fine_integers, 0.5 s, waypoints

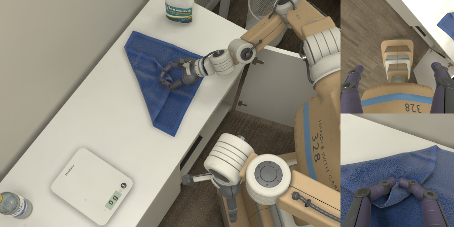R 431 -481 749, 82 -21 -53, -23 -97 2, 0, tips 0 -8 143, 0 8 143. L 362 -8 1111, -7 0 -100, 0 -100 0, 126, tips 0 75 146, 0 -74 147. Camera 490 146 1996, -5 -37 -93, -98 20 -3
43094,-48067,74943,26201,-2850,14523,18,0,-846,14307,0,831,14325,36159,-794,111124,-31378,1,1068,12610,0,7457,14601,0,-7407,14654

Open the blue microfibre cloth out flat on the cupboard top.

44424,-47926,77029,26206,-2851,14524,0,0,1809,12613,0,-2870,11628,36154,-788,111131,-31380,0,1064,12610,0,7457,14601,0,-7407,14654
